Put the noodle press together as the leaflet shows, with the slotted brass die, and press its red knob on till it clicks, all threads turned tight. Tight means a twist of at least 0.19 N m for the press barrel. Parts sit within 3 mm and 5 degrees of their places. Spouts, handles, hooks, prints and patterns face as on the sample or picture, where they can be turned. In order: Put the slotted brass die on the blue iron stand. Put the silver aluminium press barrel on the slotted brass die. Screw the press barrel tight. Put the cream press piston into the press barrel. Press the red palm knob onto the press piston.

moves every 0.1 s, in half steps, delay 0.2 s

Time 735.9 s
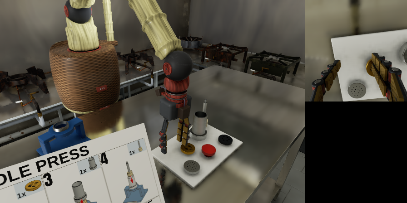C529 R515614384500600500579500561072e463480450

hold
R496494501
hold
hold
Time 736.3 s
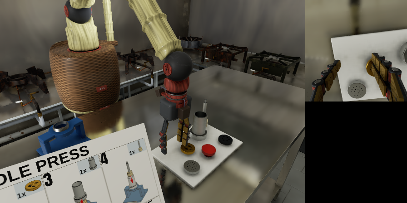C529 R515615383500600500579500561072e463481450

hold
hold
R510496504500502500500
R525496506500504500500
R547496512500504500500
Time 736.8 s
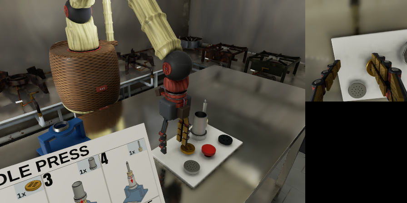C529 R515614383500600500579500561072e463480450

R556496514500506500500
R553496513500506500500
R537496510
R517496507498502498500
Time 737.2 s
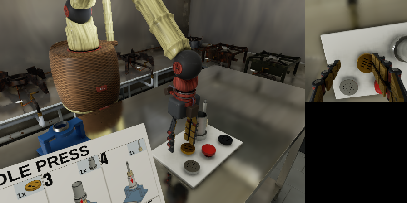C529 R523614385500600500581500559072e467484451

hold
hold
hold
hold
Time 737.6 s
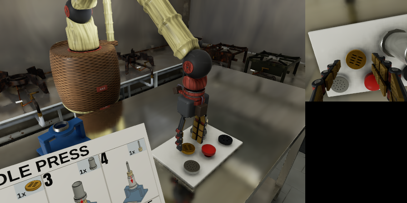C529 R529614387500600500582500557072e469485453

R498510500
R498520500
R496526501
R496520499500500500468
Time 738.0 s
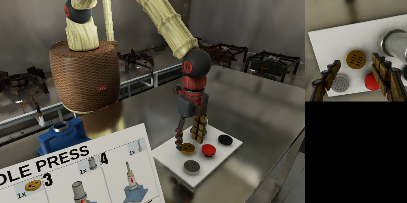C529 R529615387500600500582500557072e470486452

R496512501
hold
R498496502
hold
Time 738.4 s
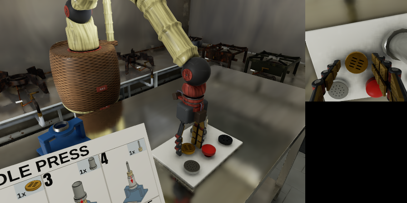C529 R528620387500600500582500557072e470489451

hold
hold
hold
hold
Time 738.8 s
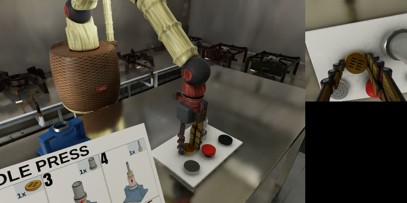C529 R528620387500600500582500557051e470489451

R490478500500494500500
R477458502500486500500
R451438504500482500500
R419434508502482500500
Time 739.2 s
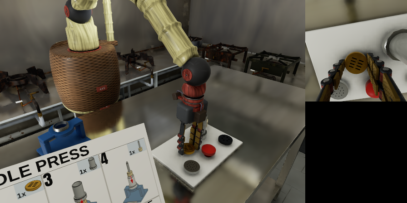C529 R528620387500600500581500558050e470489452

R395440506500482500500
R385450506502480500500
R383462506502480500500
R383464506502482500500
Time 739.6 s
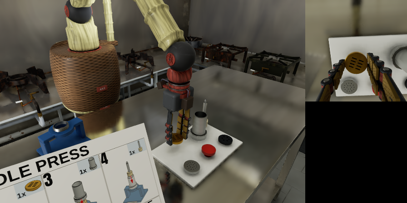C529 R514608387501600499573500568050e461473453

R381466506500482502500
R381464506500482502500
R381464508502482502500
R381464508502482502500
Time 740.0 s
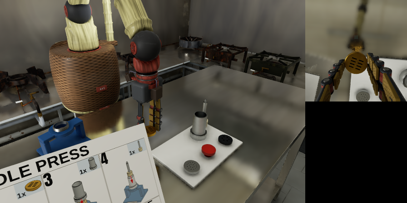C529 R491601389501600500563500577050e448460455

R381464508500480502500
R383466508500480502500
R383464508500482502500
R383466508502482502500
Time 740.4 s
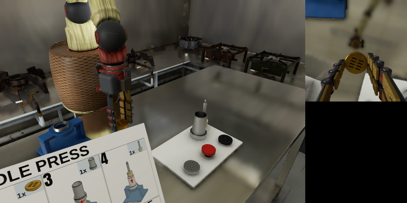C529 R467595390501600500552500585050e434450457

R383464508502482500500
R383464506500482500500
R385464506500482502500
R393466508500480502500
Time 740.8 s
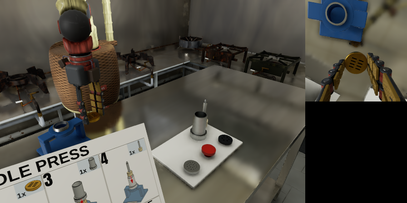C529 R443588391501600500541500591050e421443461

R415472508500480502500
R440480506500482502500
R471488503
hold
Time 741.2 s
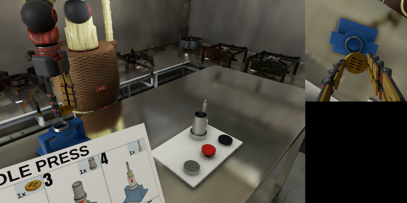C529 R422582392502600500528500596050e410437465

hold
R500496502
R498494502500500500500
hold
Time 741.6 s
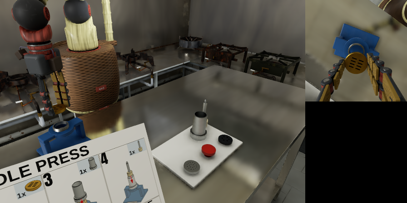C529 R418582392500600500524500597050e409437466

hold
R499510504
R497526506
R493546507500498500500
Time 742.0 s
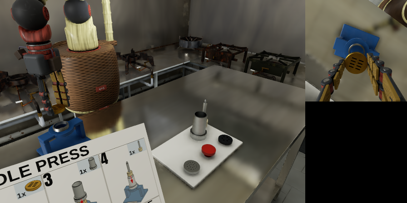C529 R418582392500600500524500597050e408437465

R491552505
R491548505
R495534503
R499522506
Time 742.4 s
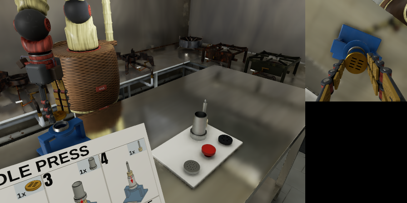C529 R417590393500600501523499597050e408441461

R499516506
R500512502
R498512498
hold
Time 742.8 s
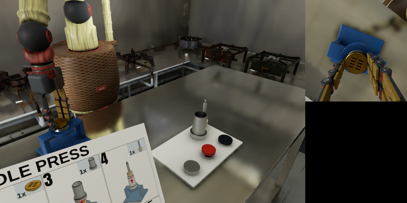C529 R416597393500600500523500597050e408445458

R498512498
hold
hold
hold
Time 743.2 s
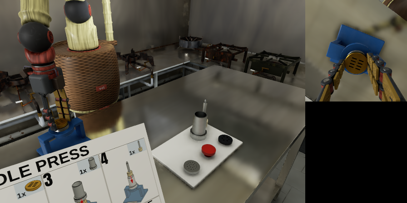C529 R416597393500600500523500597050e409446457

R498510498494500501510
R498510498496500501508
hold
hold
